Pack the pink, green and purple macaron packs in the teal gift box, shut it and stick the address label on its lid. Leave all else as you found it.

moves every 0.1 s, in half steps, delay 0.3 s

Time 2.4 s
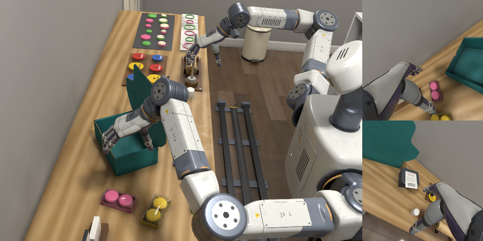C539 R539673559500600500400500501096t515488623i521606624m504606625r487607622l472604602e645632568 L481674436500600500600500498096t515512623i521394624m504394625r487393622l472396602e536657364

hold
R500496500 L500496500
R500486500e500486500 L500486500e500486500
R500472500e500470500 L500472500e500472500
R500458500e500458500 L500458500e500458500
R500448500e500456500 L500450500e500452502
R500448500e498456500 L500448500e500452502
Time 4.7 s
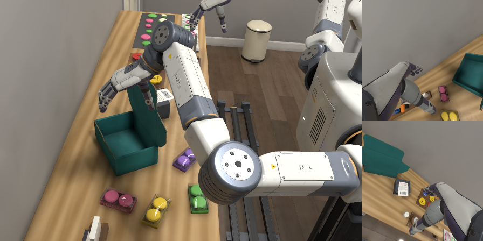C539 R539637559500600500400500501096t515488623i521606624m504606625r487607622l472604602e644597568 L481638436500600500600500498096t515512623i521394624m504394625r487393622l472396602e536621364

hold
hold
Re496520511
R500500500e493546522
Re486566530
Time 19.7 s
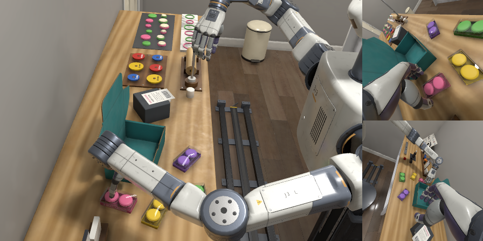C539 R538639514500600500456500410040t515519624i521575626m504574625r487575622l473577610e608624578 L473704426483598489474485405074t515498624i521409625m504408625r488408622l472406608e539654365

L502506500
L500532498
L497558497500502500500
L498564499
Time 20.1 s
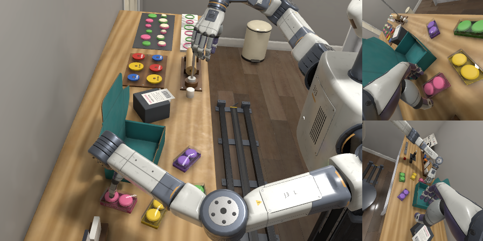C539 R538639514500600500456500410040t515519624i521575626m504574625r487575622l473577610e607623578 L473704427482598489474485405074t515498624i521409625m504408625r488408622l472406608e539654364

L500550500
L502528500
hold
hold
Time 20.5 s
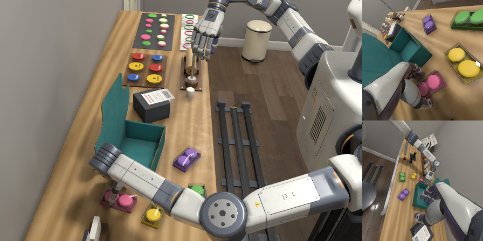C539 R537639514500600500456500410040t515519624i521575626m504574625r487575622l473577610e607623578 L473714426483598489473485405074t515498624i521409625m504408625r488408622l472406608e539658366

hold
hold
L498504500t500487500i500513500m500512500r500512500l501511502
L500506500
L500508500t500488500i500512500m500512500r500512500l500513501
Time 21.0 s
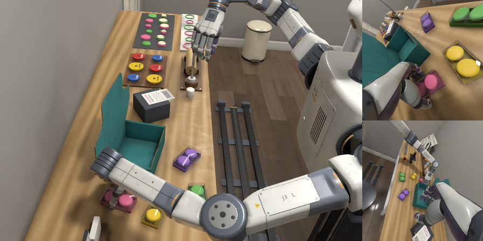C539 R538639514500600500456500410040t515519624i521575626m504574625r487575622l473577610e607623578 L473717426482598489473485405074t515498624i521409625m504408625r488408622l472406608e540660367

L500508500t500499500i500501500m500501500r500506500l500505500
L500508500t500496500i500502500m500500499r500505500l500504499
L500508500t500490499i500504499m500501499
L500506500t500489499i500505500r500502500l500501500
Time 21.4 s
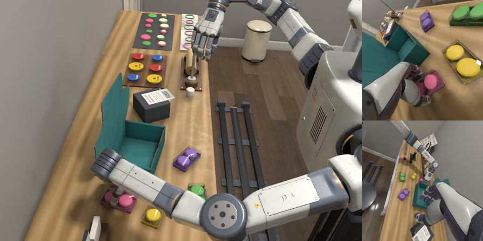C539 R538639514500600500456500410040t515519624i521575626m504574625r487575622l473577610e607623578 L473718426482598489473485405051t515486624i521421625m504420625r488421622l473420610e540660367

L500506500t501488499i500506500m500504500l500502500
L500504500i500506500
L500498500i500507499l500502500
L500476500i500506499r500502500
L499448502502498500500e494474485
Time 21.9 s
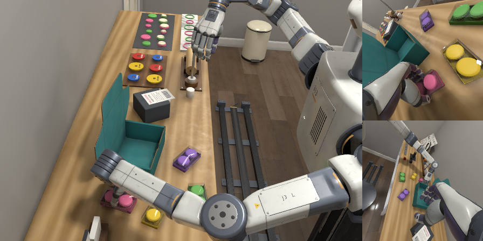C539 R538639514500600500456500410040t515519624i521575626m504574625r487575622l473577610e607623578 L473718426482598489473485405049t515485624i521422626m504421625r488422622l473423609e540661367

L499418513506496501500r500503499
L504406526511492502500
L515408546511492502500
L523420562506492501500
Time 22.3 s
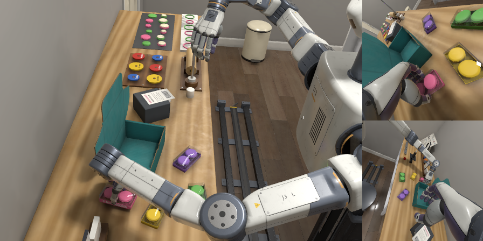C539 R537639514500600500456500410040t515519624i521575626m504574625r487575622l473577610e607623578 L473712426482598490474485405048t516485625i521422625m504422625r487422622l473425609e540659366

L529438580502492500500
L530458592500492500500e486478538
L522480602498494499500t499489498r500502500
L508498605494494499500
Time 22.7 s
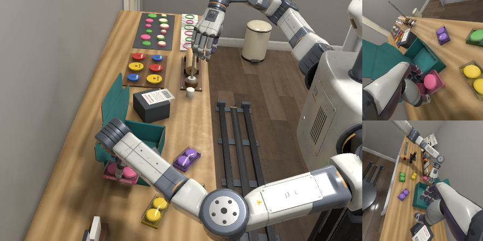C539 R538639514500600500456500410040t515519624i521575626m504574625r487575622l473577610e607623578 L476694437482598495479491403048t516485625i521422625m504422625r487423621l473425609e538653364

L495518594491496498500
L490530572491498498500
L491524539494500499500
L497508513
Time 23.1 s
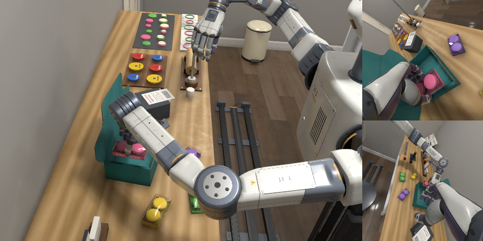C539 R538639514500600500456500410040t515519624i521575626m504574625r487575622l473577610e607624578 L479691457483598491484488402048t516485624i521422625m504422625r487423622l473425609e536649377

hold
hold
hold
L500536500500498500500
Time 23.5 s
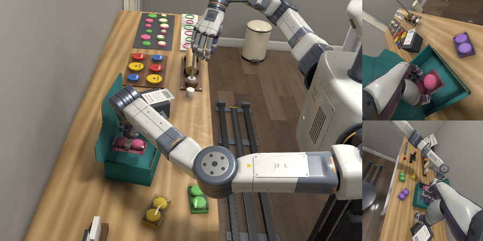C539 R537639514500600500456500410040t515519624i521575626m504574625r487575622l473577610e607624578 L478695464484598487484484402048t515485624i521422625m504422625r487423622l473425609e536648390

L500570498
L500588498e510532506
L500578498e504516507
L500564500e504508507
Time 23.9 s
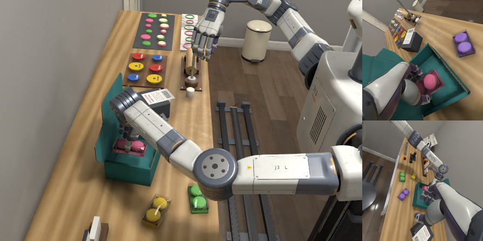C539 R538639514500600500456500410040t515519624i521575626m504574625r487575622l473577610e607624578 L478699463484598487485485402048t515485624i521422625m504422625r487423622l473425609e536649389

L500548500e502506508
L500534500e501506506
L500524500
L500514500
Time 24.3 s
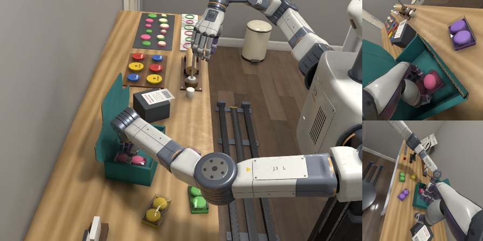C539 R537639514500600500456500410040t515519624i521575626m504574625r487575622l473577610e607623578 L478714463484598487485485402048t515485624i521422625m504422625r487423622l473425609e537654391

hold
hold
hold
L500502500t499491499i500504500
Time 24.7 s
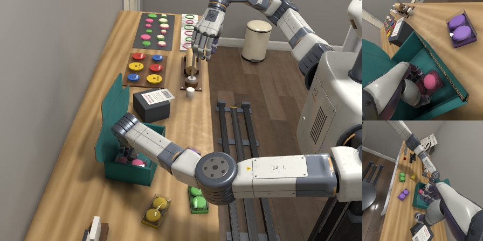C539 R538639514500600500456500410040t515519624i521575626m504574625r487575622l473577610e607624578 L478718463483598487485485402048t515485624i521423625m504422625r487423621l473425609e538655392

L502500500t500497500i500501500m500501500r500501500
L500498500t500501500i500499500m500499500r500499500l500499500
L500490500t500503500i500497500m500496500r500496500l500496500
L500460500t500505500i500495500m500494500r500494500l500494500
L501428498500502500500t500505500i500494500m500494500r500493500l500492500
L507412494502510500500t500503500
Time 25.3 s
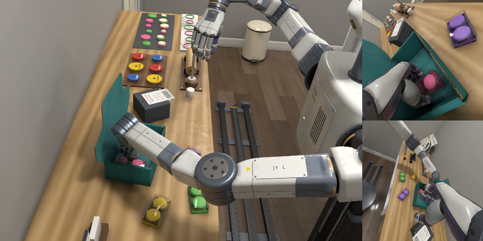C539 R537639514500600500456500410040t515519624i521575626m504574625r487575622l473577610e607624578 L478717463484598487485485402051t515487624i521422625m504422625r487423621l473424609e538655391

L516412490503522497500i500498500
L533424482505532497500l500497500e491470463
L547434475505538497500
L561448463505540497500l500498500
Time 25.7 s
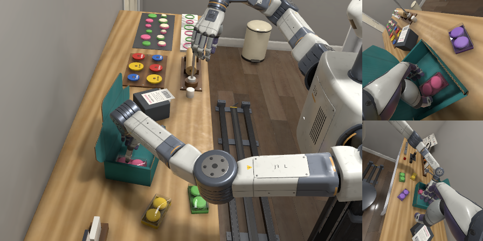C539 R538639514500600500456500410040t515519624i521575626m504574625r487575622l473577610e607624578 L479704463483598489481486403061t515492624i521415625m504415625r487415621l473416609e536650388

L568456457507540496500
L575466454507542496500
L581476452507542496500
L581486452507540494500e512512438
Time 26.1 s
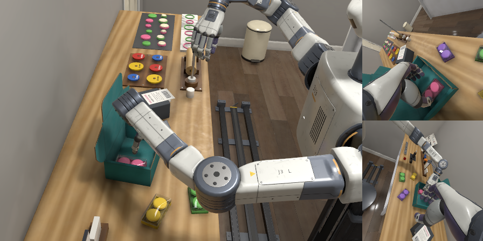C539 R538639514500600500456500410040t515519624i521575626m504574625r487575622l473577610e607623578 L489691457483598497456490411062t515492624i521415625m504415625r487415621l472413609e535646379

L581496450507540494500e515512439
L579506451507542494500
L577516451509540494500
L574524454509540494500
